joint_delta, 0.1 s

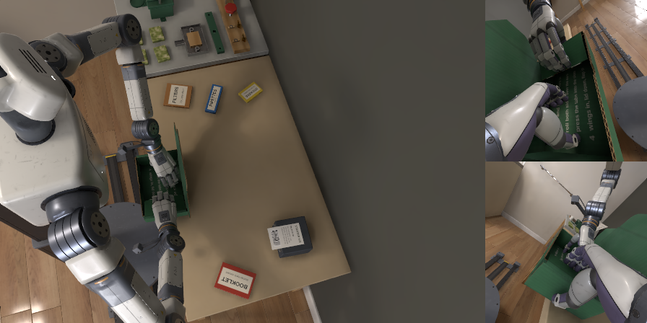R joints 24 51 -93 105 -32 9 54, 234 -58 829, 4 40 -91, 8 91 40, 64, tips 15 6 125, 21 85 125, 4 85 125, -12 82 122, -28 83 109. L joints 55 39 -125 106 -2 -20 51, 275 73 796, 0 -1 -100, -22 97 -1, 69, tips 14 -4 124, 21 -88 125, 4 -88 125, -12 -89 121, -27 -91 109. Torso joints 867. Base. Camera 258 -514 2268, 20 34 -92, 94 -35 8

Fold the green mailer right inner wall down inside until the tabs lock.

R593482388513499427546483t500505500i500495500m500497500r500499500l500499500 L480506514481483516503498t501498500i500500500m500500500l500500500 T499 B500500500
